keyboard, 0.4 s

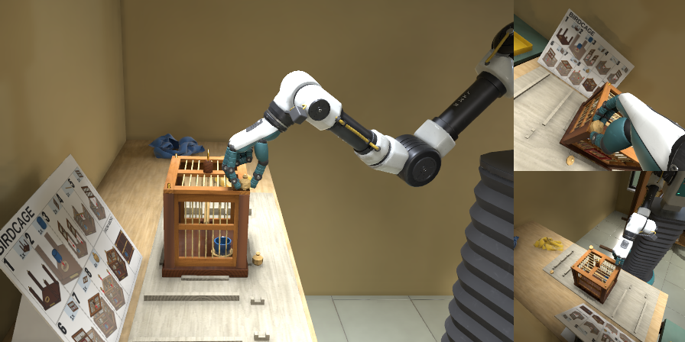R -5 379 963, -1 100 -1, -100 -1 -7, 16, tips 15 31 124, 24 64 125, 5 62 125, -10 41 58, -21 41 52. Base. Camera 621, 2 34 94, 100 -5 0

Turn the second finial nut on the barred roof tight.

> e44 x14 thumb -1 -3 1 index 1 1 1 middle 1 2 1 ring -1 1 -1 little 0 1 -1
